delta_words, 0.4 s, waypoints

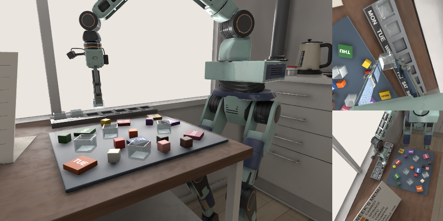R -272 134 799, 2 100 0, -37 0 93, 43. Base. Camera 235, 0 23 97, 100 0 0

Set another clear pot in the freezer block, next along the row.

R left 41 down 13 away 39 tipnear 1 ccw 10 close 10 B500500500
